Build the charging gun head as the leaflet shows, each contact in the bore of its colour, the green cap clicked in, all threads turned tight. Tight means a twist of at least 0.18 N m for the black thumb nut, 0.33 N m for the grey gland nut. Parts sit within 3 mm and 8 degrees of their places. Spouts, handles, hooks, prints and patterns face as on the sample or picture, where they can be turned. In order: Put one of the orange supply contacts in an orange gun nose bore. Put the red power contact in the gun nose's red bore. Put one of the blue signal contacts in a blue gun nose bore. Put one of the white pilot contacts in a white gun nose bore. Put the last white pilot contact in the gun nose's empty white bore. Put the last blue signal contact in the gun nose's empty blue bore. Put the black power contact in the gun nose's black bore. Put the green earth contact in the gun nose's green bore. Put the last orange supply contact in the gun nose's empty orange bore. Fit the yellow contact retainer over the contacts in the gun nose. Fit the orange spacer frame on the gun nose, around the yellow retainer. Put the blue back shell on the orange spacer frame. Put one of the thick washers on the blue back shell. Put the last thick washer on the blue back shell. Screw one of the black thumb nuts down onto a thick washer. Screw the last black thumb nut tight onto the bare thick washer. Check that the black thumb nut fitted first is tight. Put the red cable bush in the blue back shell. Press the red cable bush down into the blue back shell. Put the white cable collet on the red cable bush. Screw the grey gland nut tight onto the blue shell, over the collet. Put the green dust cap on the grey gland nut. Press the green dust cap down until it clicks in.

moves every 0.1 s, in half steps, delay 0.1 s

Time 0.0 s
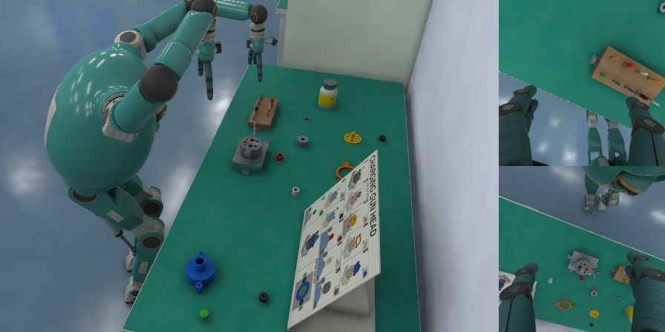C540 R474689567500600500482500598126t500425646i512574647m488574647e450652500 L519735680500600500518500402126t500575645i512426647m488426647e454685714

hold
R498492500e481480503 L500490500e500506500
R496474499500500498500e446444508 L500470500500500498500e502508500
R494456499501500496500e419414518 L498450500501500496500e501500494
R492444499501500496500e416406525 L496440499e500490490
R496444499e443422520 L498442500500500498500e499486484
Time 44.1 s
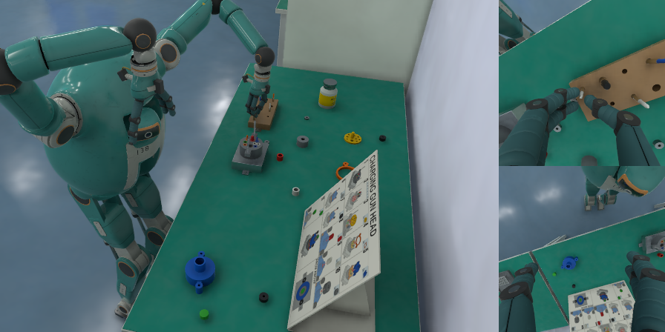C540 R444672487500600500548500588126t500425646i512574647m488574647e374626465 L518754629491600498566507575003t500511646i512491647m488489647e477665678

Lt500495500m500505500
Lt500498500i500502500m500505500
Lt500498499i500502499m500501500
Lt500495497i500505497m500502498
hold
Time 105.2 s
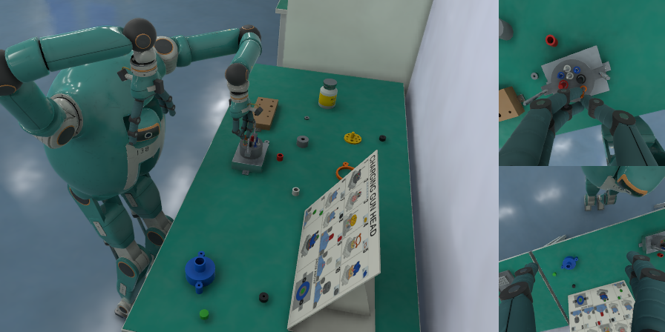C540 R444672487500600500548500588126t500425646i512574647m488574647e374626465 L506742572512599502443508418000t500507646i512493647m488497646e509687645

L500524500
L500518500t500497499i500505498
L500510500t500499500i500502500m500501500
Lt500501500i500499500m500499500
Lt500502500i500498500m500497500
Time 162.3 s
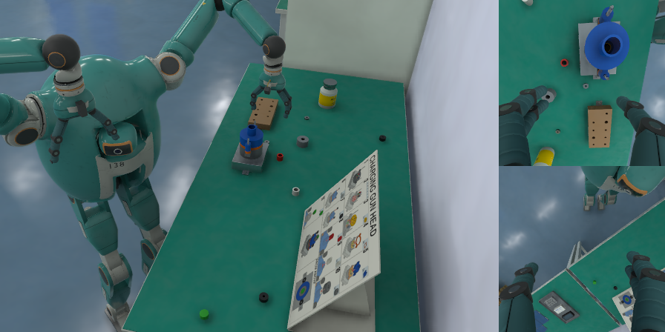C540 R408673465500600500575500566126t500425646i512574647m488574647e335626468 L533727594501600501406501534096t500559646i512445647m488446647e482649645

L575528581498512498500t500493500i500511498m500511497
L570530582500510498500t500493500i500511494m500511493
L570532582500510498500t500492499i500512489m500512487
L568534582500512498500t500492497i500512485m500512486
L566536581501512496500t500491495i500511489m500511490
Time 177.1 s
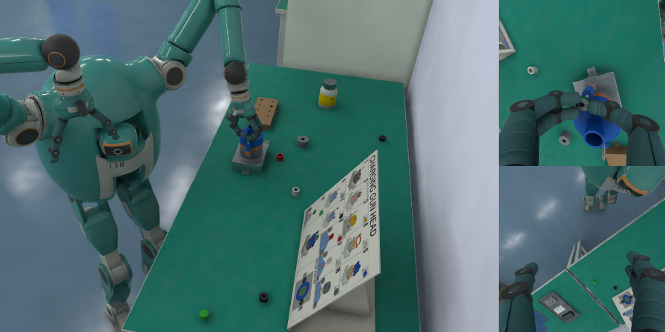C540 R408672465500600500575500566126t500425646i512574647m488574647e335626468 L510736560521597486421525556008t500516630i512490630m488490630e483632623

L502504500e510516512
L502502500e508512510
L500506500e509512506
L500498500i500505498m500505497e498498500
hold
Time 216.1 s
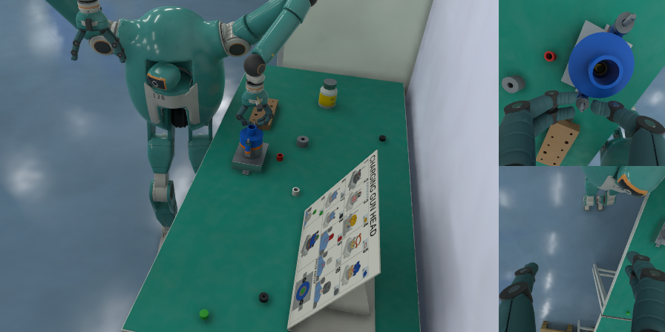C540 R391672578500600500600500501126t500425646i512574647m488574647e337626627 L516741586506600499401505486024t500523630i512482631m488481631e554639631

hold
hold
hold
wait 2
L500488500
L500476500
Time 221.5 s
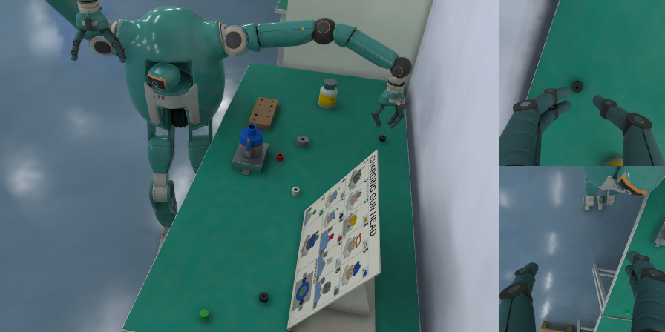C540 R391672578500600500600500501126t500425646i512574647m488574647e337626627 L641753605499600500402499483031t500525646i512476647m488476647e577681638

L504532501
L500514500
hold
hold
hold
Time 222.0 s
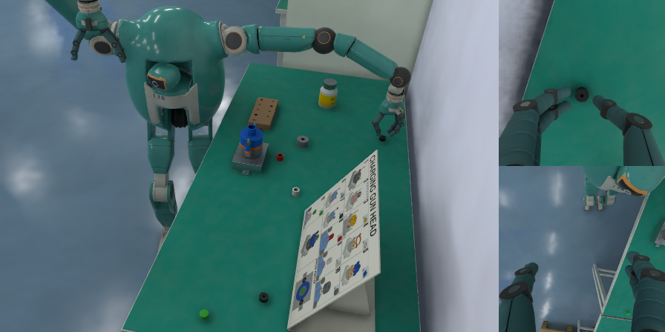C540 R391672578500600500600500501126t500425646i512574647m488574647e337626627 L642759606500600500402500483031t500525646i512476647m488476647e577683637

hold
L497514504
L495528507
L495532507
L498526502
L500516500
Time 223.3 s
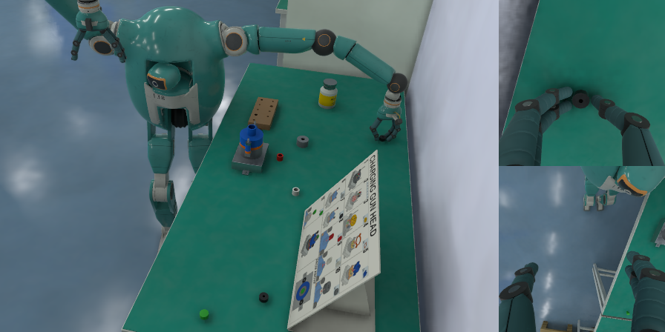C540 R391672578500600500600500501126t500425646i512574647m488574647e337626627 L641766607500600500402500483023t500520646i512480647m488480647e577685637

Lt500494500i500506500m500505500
Lt500499500i500501500m500505500
Lt500497499i500503499m500501500
Lt500493497i500505498m500504498
Lt500488495i500508497m500506497
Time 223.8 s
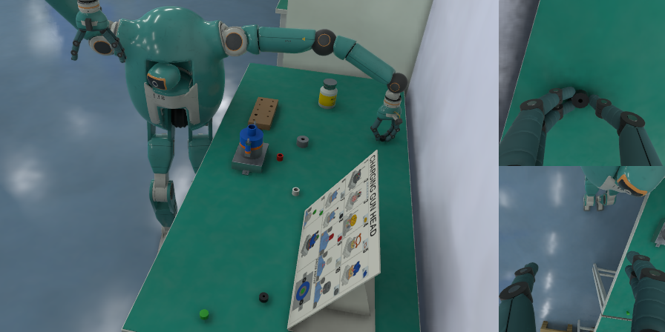C540 R391672578500600500600500501126t500425646i512574647m488574647e337626627 L641765607500600500402500483018t500518646i512482647m488483647e577685637

Lt500488495i500509497m500507497
hold
Lm500507498
hold
hold
L500484500
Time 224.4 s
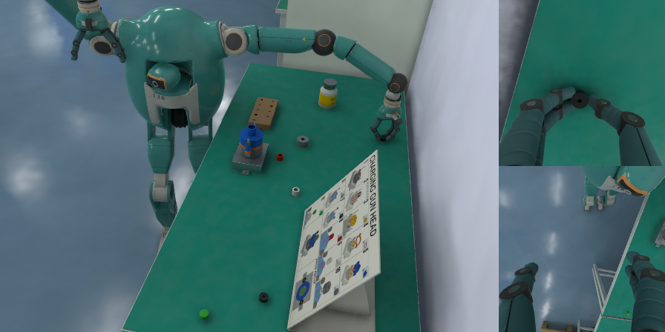C540 R391672578500600500600500501126t500425646i512574647m488574647e337626627 L641766607500600500402500483016t500516645i512483647m488483646e577685637

L500464500
L498434500498506500500
L491416496500512500500
L465420492500514500500
L435438488500516500500
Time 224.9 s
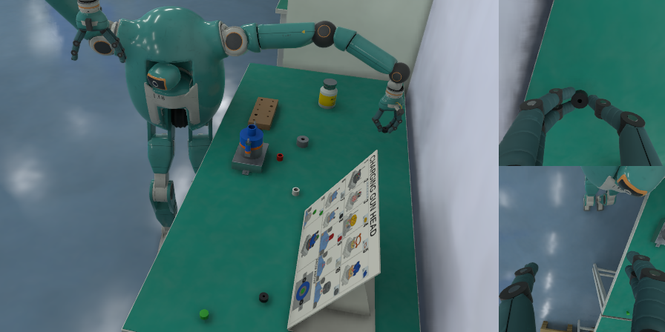C540 R391672578500600500600500501126t500425646i512574647m488574647e337626627 L640751606500600500401500488016t500516645i512483647m488483646e576672642

L413454486500518500500
L402466482500518502500
L394474481500518502500
L392474480500518502500
L394474481500518502500
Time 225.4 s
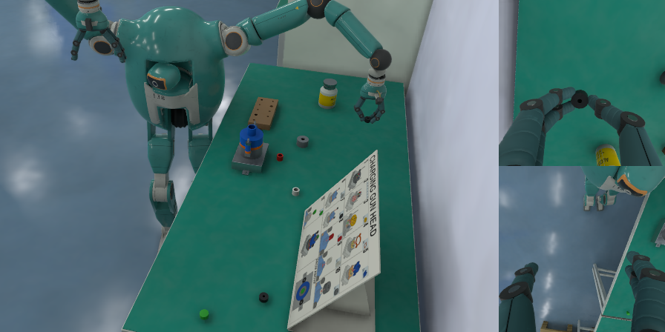C540 R391673578500600500600500501126t500425646i512574647m488574647e337626627 L615740602501600500400501505016t500516645i512483647m488483646e567651653

L394474481500518502500e474464530
L394474481500518502500
L394474481500518502500
L396474481500518502500
L396474481500520502500
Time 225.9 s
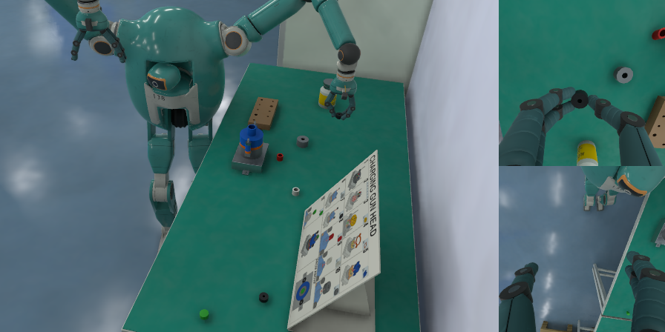C540 R391672578500600500600500501126t500425646i512574647m488574647e337626627 L586733597501600499402501521016t500516645i512483647m488483646e561642660

L396472481499520504500
L396472481500518502500
L396474479500518502500
L398474481500518502500
L406476483500516502500i500510496m500508497
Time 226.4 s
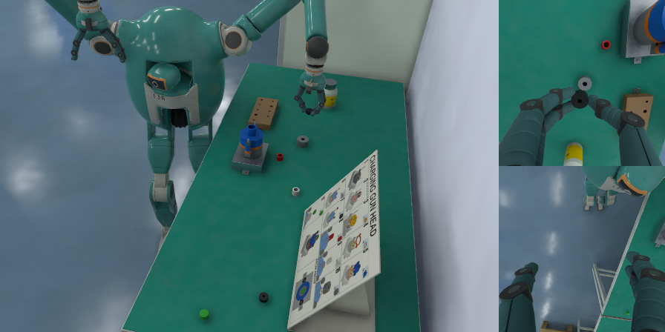C540 R391672578500600500600500501126t500425646i512574647m488574647e337626627 L558726591500600499408501538016t500516645i512483647m488483646e558639661

L419480485500514502500
L441486489500510502500
L465492494500506502500
L482496497
hold
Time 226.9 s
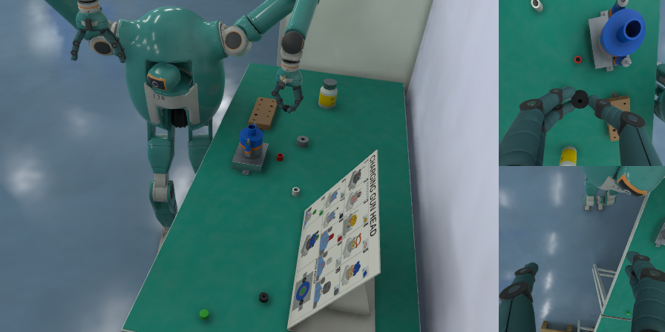C540 R391673578500600500600500501126t500425646i512574647m488574647e337626627 L541722588500600498412501547016t500516645i512483647m488483646e560641658

hold
hold
hold
B501499501
B503497504
B506494508
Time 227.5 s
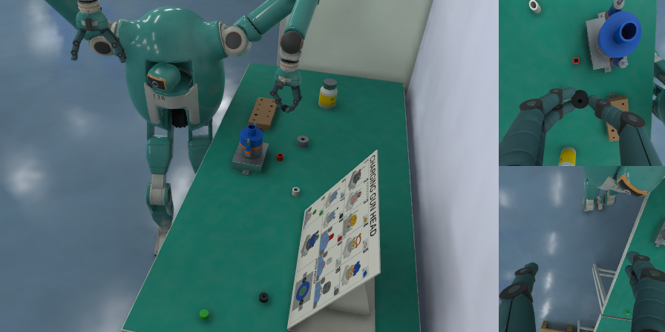C540 R392672577500600500600500502126t500425646i512574647m488574647e337626626 L541722588499600498411500546016t500516645i512483647m488483646e559641658

B509490512
B512488515
B515485519
B517483522
B520480526
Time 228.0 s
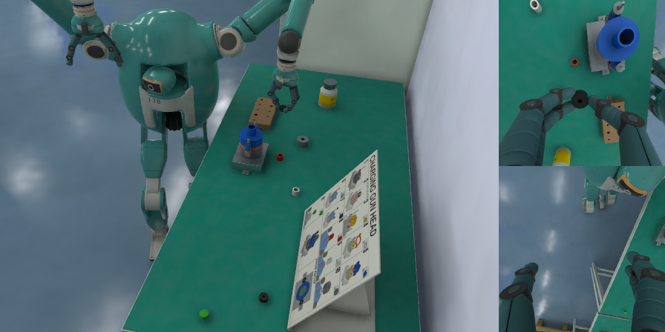C540 R390672568500600500600500508126t500425646i512574647m488574647e332626613 L539722588499600498409500541016t500516645i512483647m488483646e552641659

B522478528
B524476531
B527474534
B529472537
B531470539
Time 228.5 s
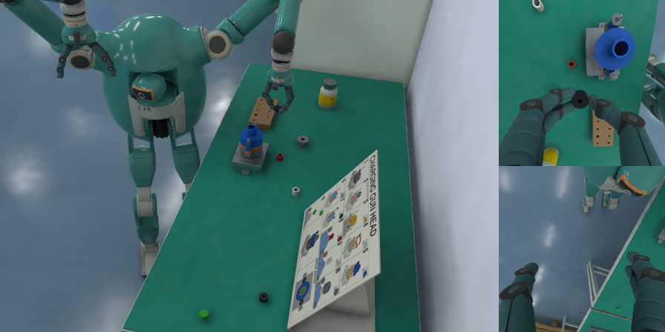C540 R388672548500600500598500520126t500425646i512574647m488574647e326626587 L533722586500600498405500530016t500516645i512483647m488483646e538641658

B533468542
B534467544
B536465545
B537464547
B538464548
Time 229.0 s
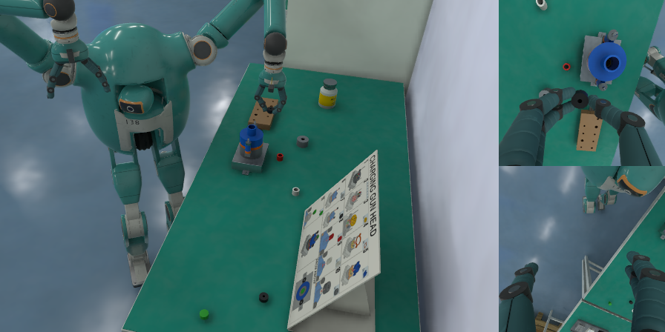C540 R390672522500600500593500536126t500425646i512574647m488574647e322626549 L527722584500600498401500513016t500516645i512483647m488483646e520641655

B538463549
B539462550
B540462550
B541462550
B540462550
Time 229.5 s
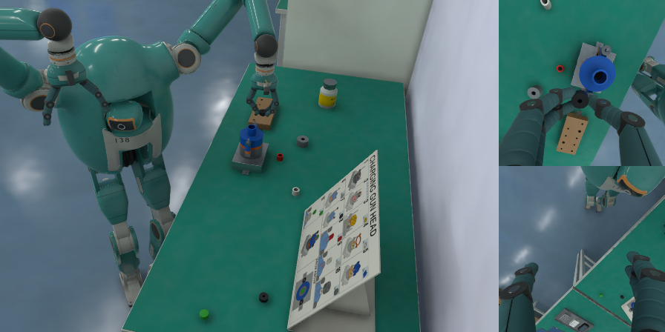C540 R397672493500600500585500553126t500425646i512574647m488574647e325626507 L520722579500600498400500495016t500516645i512483647m488483646e500641648

Lt500490497 B539462550
B539463550
B539463549
B538464547
B537465546
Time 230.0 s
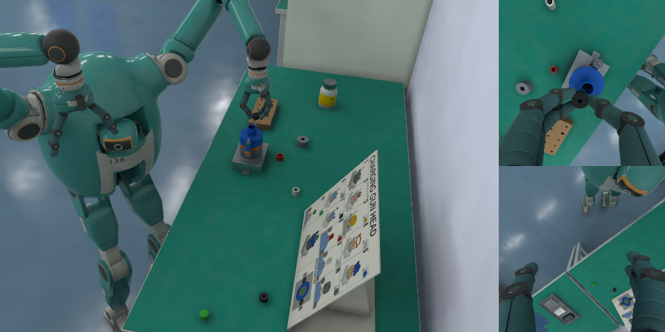C540 R409672466500600500574500568126t500425646i512574647m488574647e336626467 L514722573501600498403500476016t500517646i512483647m488484646e482641638

B535466545
B533467543
B531469540
B530471538
B528473536
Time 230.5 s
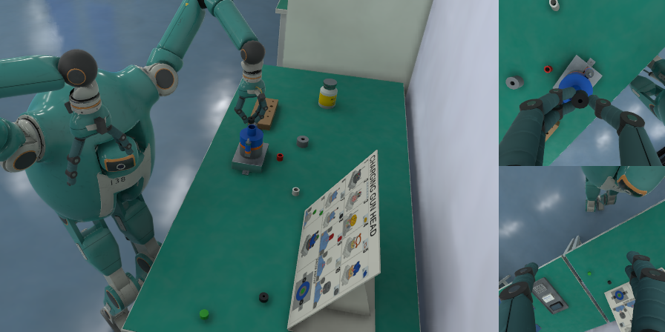C540 R424673445500600500562500578126t500425646i512574647m488574647e351626434 L510722568501600498408500461016t500517646i512483647m488484646e468641626

B526475533
B524477530
B521479527
B518481524
B516483521
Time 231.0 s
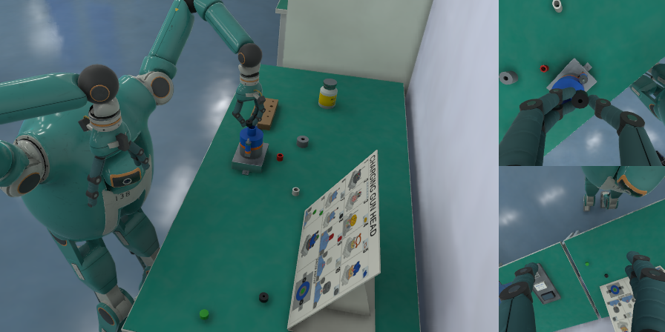C540 R436673432500600500553500585126t500425646i512574647m488574647e365626414 L508722564501600498413500451016t500517646i512483647m488484646e459641617

B514486518
B511489514
B508492510
B505495506
hold
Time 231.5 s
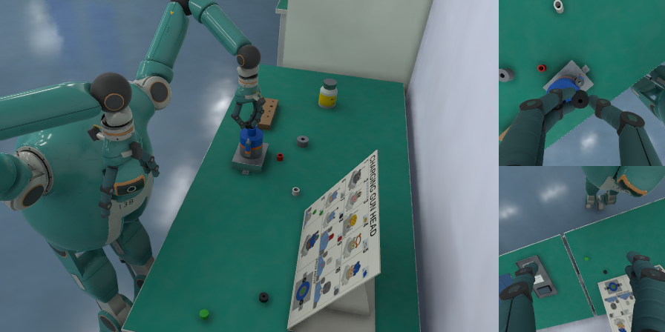C540 R442673427500600500549500587126t500425646i512574647m488574647e372626405 L508722562501600499415500447016t500517646i512483647m488484646e456641612

hold
hold
L500500500
hold
hold
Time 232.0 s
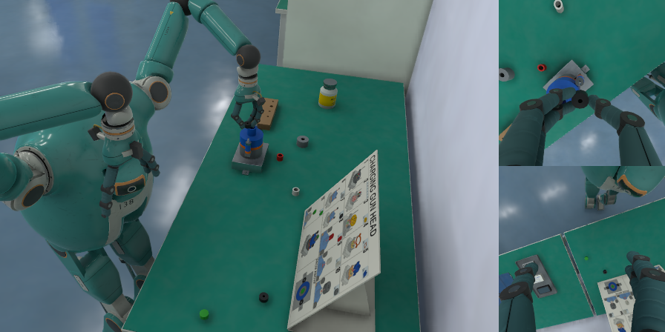C540 R441672427500600500549500587126t500425646i512574647m488574647e372626405 L507722562501600498415500447016t500517646i512483647m488484646e456641613

hold
hold
L505512495
L508526489
L508534491
L503532494
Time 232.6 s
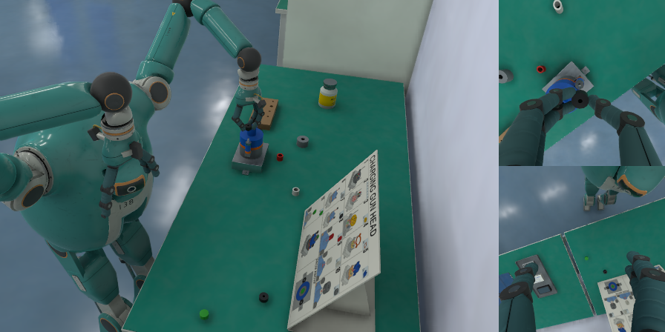C540 R441673427500600500549500587126t500425646i512574647m488574647e372626405 L509725560501600499415500447016t500517646i512483647m488484646e460643613

L500520498
hold
hold
hold
hold
L500504502502500500500
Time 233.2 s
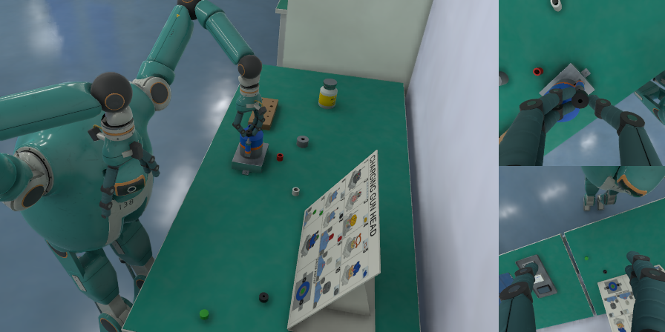C540 R442672427500600500549500587126t500425646i512574647m488574647e372626405 L509729560501600499415500447016t500517646i512483647m488484646e462644613

L500510502
L500514502502500500500
L499512504504500501500
L500508502
hold
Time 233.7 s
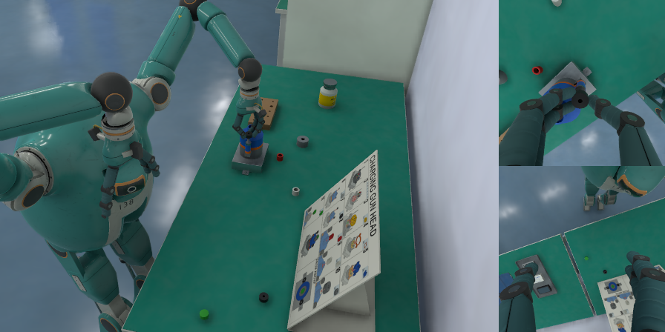C540 R442673427500600500549500587126t500425646i512574647m488574647e372626405 L509732561501600501415501447016t500517646i512483647m488484646e464645613

hold
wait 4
L500502500
L500504500
L500506500i500508497m500506498
L500506500
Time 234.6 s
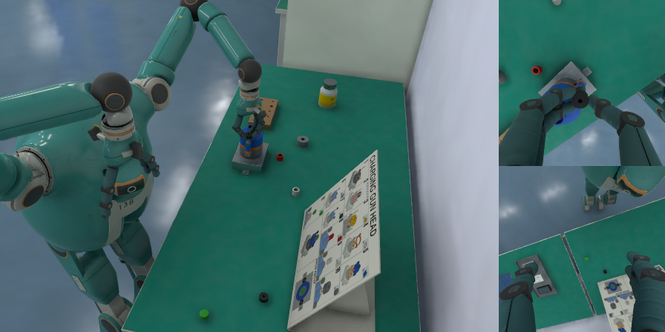C540 R442672427500600500549500587126t500425646i512574647m488574647e372626405 L509732561501600501415501447016t500517646i512483647m488484646e464646613

L500504500
L500504500
L500506500
L500508500
L500510500
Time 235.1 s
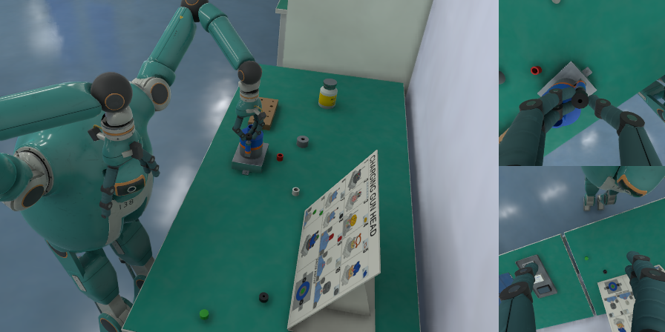C540 R442672427500600500549500587126t500425646i512574647m488574647e372626405 L509734561501600501415501447016t500516646i512483647m488483646e465646613

L500510498
L500508498
hold
L500502498
L500500498
hold
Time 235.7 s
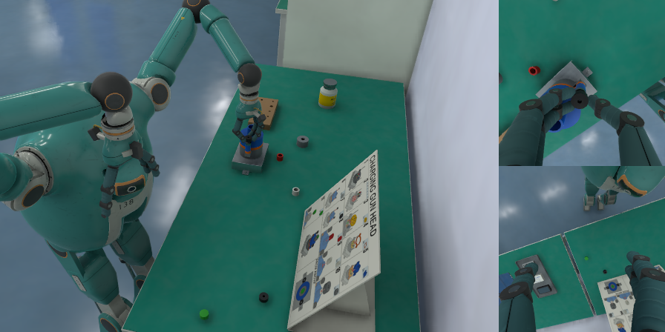C540 R441672427500600500549500587126t500425646i512574647m488574647e372626405 L509735561501600501415501447016t500516646i512482647m488483646e465647613

hold
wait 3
L500500500500514500500t500487494i500512496m500510496
L500500500500530500500t500477488i500520492m500518493
L500500502500550500500t500468481i500527488m500525489
L500500502500566500500m500525489
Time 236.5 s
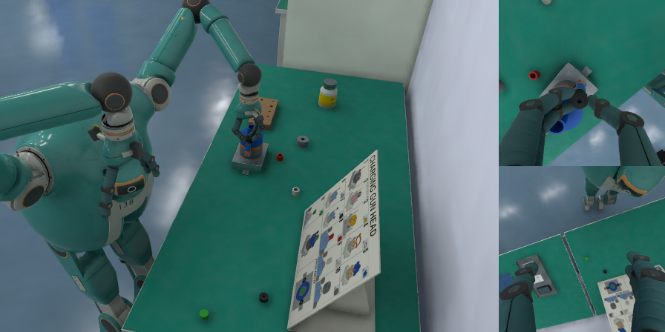C540 R442673427500600500549500587126t500425646i512574647m488574647e372626405 L508735561501600501406501466014t500515645i512483646m488484646e465647613

L500500502500574500500i500527488
L502498500500576500500
L502498500500576500500
L502498500500572500500t500476487i500521491m500518492
L500498500500544500500t500491497i500507498m500506498
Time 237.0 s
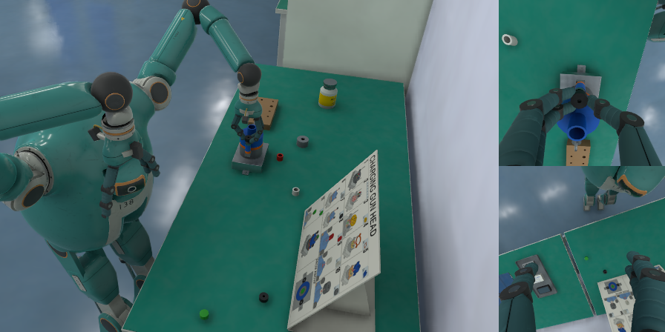C540 R442672427500600500549500587126t500425646i512574647m488574647e372626405 L509736562501600501406501534014t500515645i512483646m488484646e465649615

L500498500500516500500t500501500i500499500m500499500
Lt500502500i500498500m500498500
Lt500503500i500497500m500498500
Lt500503500i500496500m500497500
Lt500508500i500493500m500493500
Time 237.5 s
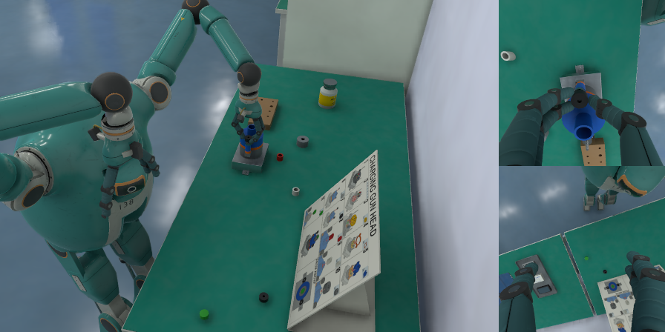C540 R442672427500600500549500587126t500425646i512574647m488574647e372626405 L509735562501600501409501540021t500519646i512480647m488481646e465649615

Li500495500m500492500
Li500498500m500496500
L500502500
L504502501
L519498506
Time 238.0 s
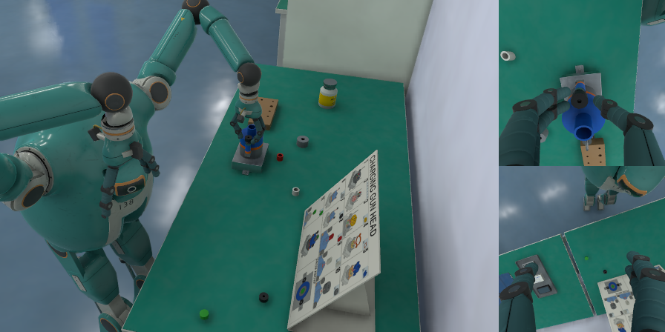C540 R441672427500600500549500587126t500425646i512574647m488574647e372626405 L509735562501600501408501540033t500526646i512476647m488475646e465649615

L535496508
L539498507
L534500502
L530500489
L526500478t500497499
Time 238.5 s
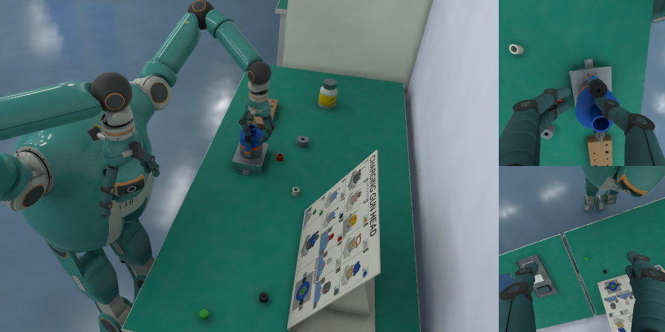C540 R441672427500600500549500587126t500425646i512574647m488574647e372626405 L518735563501600501408500540035t500528646i512476647m488475646e470655616

L516500468t500496499
L503500462
L486500465
L474500473
L468502486t500502501
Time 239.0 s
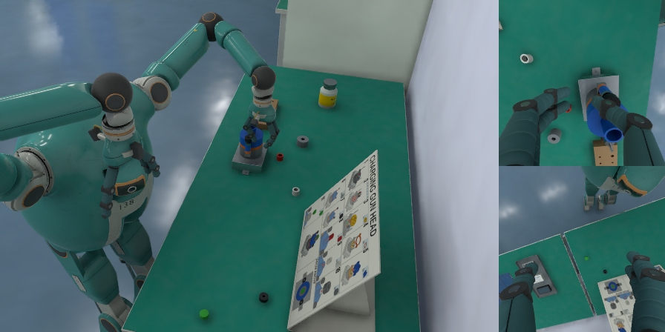C540 R442673427500600500549500587126t500425646i512574647m488574647e372626405 L518735555501600501408501540029t500522644i512476647m488475646e477664616

L465502500t500503501
L469502513t500505501
L475502524t500506502
L486500532t500507502
L501500539
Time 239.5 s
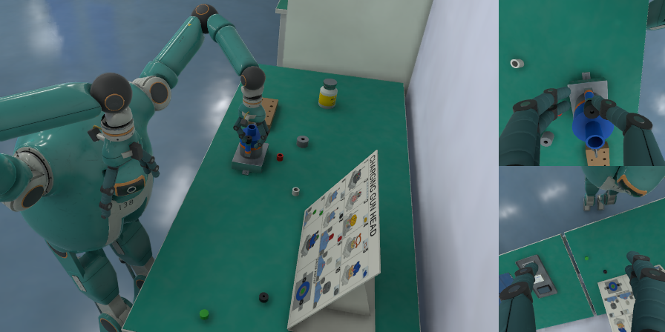C540 R441673427500600500549500587126t500425646i512574647m488574647e372626405 L511735557501600501408501540033t500526646i512476647m488475646e470654615

L512502533t500503500
L522500526t500501500
L528500513t500499500
L532500504t500497499
L530500491t500496499
